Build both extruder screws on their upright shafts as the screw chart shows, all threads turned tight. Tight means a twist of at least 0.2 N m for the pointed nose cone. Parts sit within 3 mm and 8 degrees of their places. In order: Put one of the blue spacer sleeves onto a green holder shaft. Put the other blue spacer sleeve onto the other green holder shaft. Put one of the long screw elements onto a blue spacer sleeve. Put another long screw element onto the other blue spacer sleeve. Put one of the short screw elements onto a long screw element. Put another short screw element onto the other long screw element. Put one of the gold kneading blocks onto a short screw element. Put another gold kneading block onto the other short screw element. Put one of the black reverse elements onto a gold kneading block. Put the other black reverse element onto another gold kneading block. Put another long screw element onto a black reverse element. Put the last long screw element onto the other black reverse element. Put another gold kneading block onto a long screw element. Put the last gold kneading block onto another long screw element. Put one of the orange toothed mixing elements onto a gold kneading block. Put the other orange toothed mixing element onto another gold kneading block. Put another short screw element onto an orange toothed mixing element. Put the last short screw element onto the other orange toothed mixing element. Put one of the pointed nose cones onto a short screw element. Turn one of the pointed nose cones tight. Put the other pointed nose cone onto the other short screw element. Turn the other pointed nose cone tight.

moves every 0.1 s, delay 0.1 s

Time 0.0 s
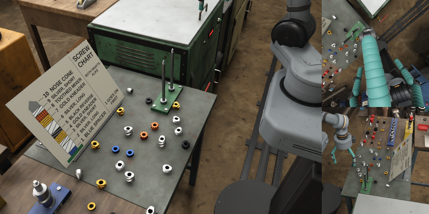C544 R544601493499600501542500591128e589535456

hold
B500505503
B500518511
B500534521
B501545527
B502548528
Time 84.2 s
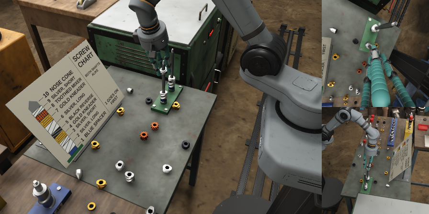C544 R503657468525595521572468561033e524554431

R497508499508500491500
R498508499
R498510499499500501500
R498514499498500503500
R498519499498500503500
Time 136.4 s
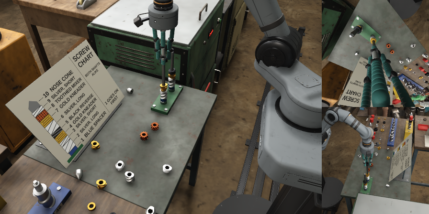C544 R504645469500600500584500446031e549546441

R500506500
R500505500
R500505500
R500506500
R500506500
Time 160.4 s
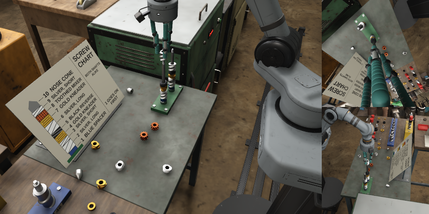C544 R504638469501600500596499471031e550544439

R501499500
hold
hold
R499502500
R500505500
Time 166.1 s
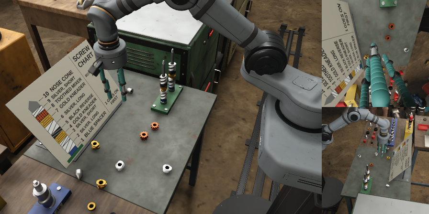C544 R461660432501600500597499526047e515562422

R467534472500488502500
R466534472500488502500
R466534472500488501500
R467536474500488501500
R474539479500490502500
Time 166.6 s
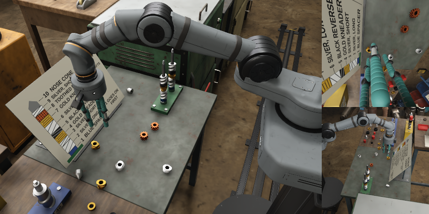C544 R442680415502600500587499549047e496587409

R482541486500493502500
R490534494
R495525499
R498514501
hold
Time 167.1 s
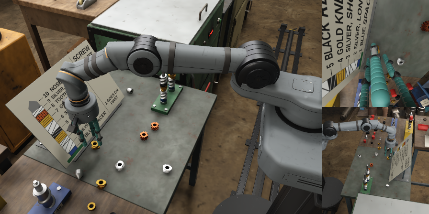C544 R437695411501600500584499554047e492601405

hold
hold
R500506501
R501512501
R502515501
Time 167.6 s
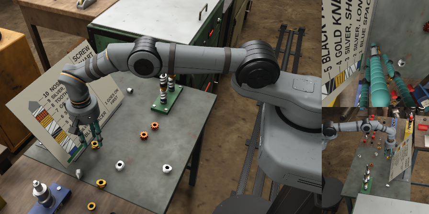C544 R437698412500600500584500554047e492603405

R501513502
R501508501
hold
hold
hold
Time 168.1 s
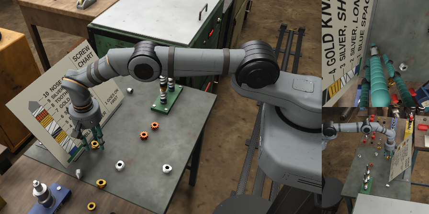C544 R438702412500600500584500554047e492605405

R500500501500500500479
hold
hold
hold
hold
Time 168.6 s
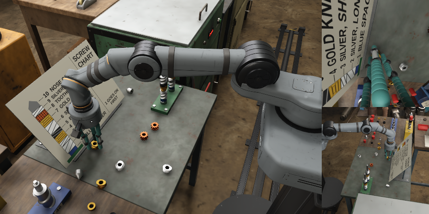C544 R438702412500600500584500554032e492605406

hold
hold
hold
R500490500
R500478501
R505464505e506470507
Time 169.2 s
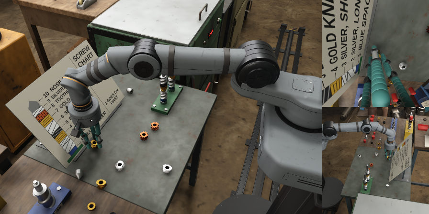C544 R438698412500600500584500554031e492601406

R512457510e511462512
R520457520e518459519
R528463528e523460524
R532466532
R533467532
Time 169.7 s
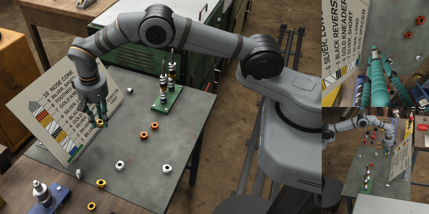C544 R449677424499600500584501554031e503579416

R532467532500501499500
R532468532
R532468533
R532468532
R532468532500501498500
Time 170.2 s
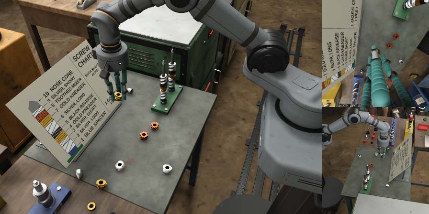C544 R466659441499600500585501553031e519562427

R532468533
R533469533500501499500
R533470533
R534471535
R535474536499501499500
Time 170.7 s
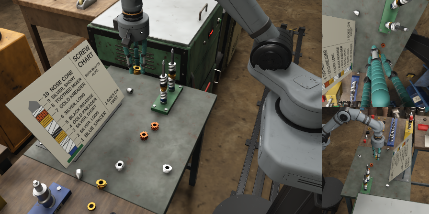C544 R483643459499600501585500552031e535551435

R535478537
R536482538
R537488539
R538493539500501499500
R537499538
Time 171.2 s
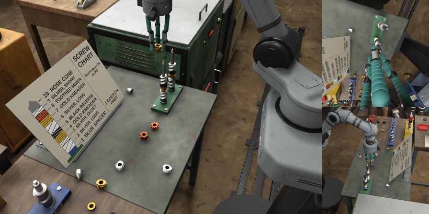C544 R503634479500600500586500551031e549547445

R533505534
R522512522
R511516511501501500500
R502511503
hold
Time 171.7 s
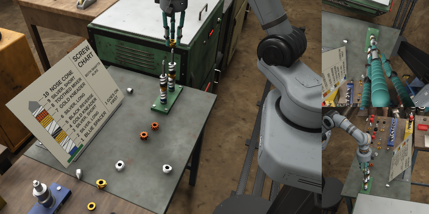C544 R514640490500600500587500550031e554549451

hold
hold
R501505500500499500500
R501510500500498500500e502505504
R500512500
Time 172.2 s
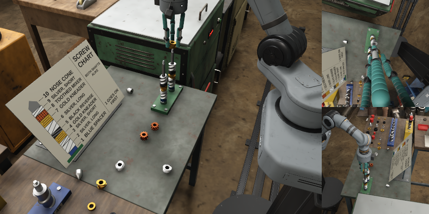C544 R514642489500600500586500551031e554550451

R500511500
R500511499
R500512500
R500513500
R500515500
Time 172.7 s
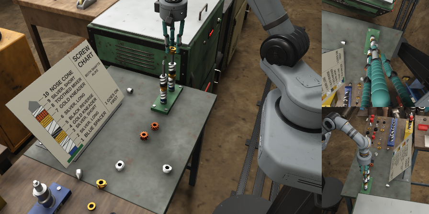C544 R514649490500600500586500552031e553552453

R500520500
R500524500
R500521500
R500514500
R501506500
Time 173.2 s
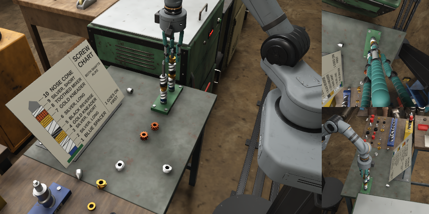C544 R513659490500600500586500552031e551555455

R501502500
hold
hold
R500500500500500500516
hold
hold
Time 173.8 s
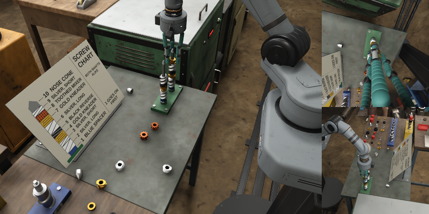C544 R514660489500600500586500552033e551556455

hold
hold
hold
R500494500
R500484500
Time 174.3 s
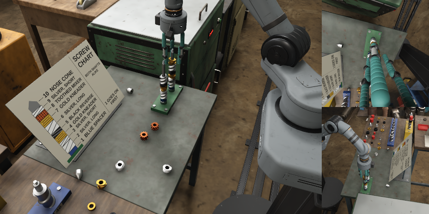C544 R514660489500600500586500552047e551556455

R500471500
R499459500
R495457493499501500500
R488463479499503499500
R482475465500505499500
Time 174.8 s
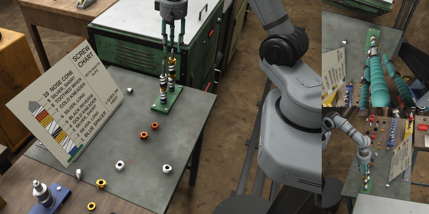C544 R512641488499600500586501550047e554548449

R476489455500507499500
R474499451500508499500
R474504452500508499500
R474507452500508500500
R475510452499508500500
